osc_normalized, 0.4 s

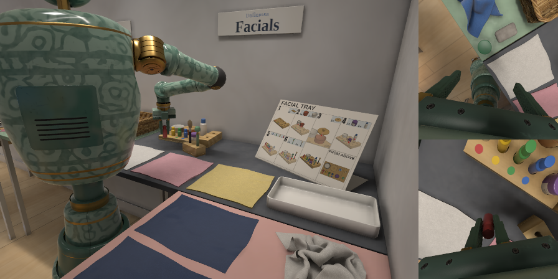R 386 -308 90, 6 0 -100, 1 -100 0, 22. L 343 59 228, 0 0 -100, 0 -100 0, 110. Base. Camera -855 -193 448, 91 -26 -31, -27 -96 1

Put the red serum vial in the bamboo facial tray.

[0.287, -0.015, 0.053, -0.001, -0.006, 0.032, 0.71, 0.000, 0.000, 0.000, 0.000, 0.000, 0.000, -1.00, 0.000, 0.000, 0.000]
